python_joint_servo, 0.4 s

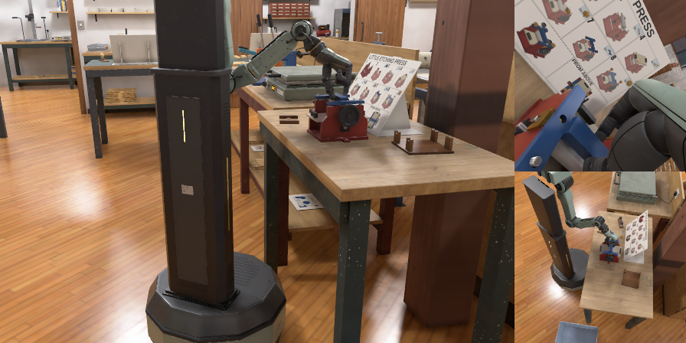R joints 79 -2 131 -1 -87 -30, 158 -447 1032, -28 -21 -94, 56 -83 2, 12, tips 20 33 149, 21 74 150, 8 54 76, -14 52 68. Torso joints 758. Base. Camera -1486 -824 1300, 87 37 -32, 39 -92 0
arm.servo_j([1.383, -0.035, 2.293, -0.013, -1.515, -0.532])
arm.gripper.move(0.012)
arm.move_thumb(0.020, 0.033, 0.149)
arm.move_index(0.021, 0.074, 0.150)
arm.move_middle(0.008, 0.054, 0.076)
arm.move_ring(-0.014, 0.052, 0.068)
torso.move(0.758)
base.move(0.000, 0.000, 0.000)

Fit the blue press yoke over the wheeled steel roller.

arm.servo_j([1.382, -0.045, 2.284, -0.014, -1.494, -0.531])
arm.gripper.move(0.000)
arm.move_thumb(0.021, 0.042, 0.147)
arm.move_index(0.022, 0.065, 0.148)
